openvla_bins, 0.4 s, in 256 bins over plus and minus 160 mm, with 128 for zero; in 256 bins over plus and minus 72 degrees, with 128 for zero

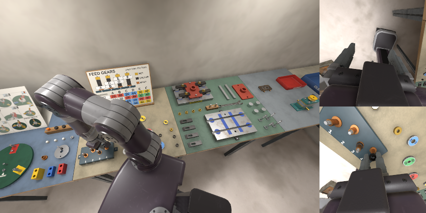R -333 229 746, 0 58 81, 28 -78 56, 20. L -482 519 353, 0 58 81, 30 -78 55, 94. Base. Head -72 54. Camera 826, 0 -58 -81

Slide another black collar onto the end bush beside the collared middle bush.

128 131 132 128 128 128 0 128 128 128 128 128 128 255 128 128 128 128 128
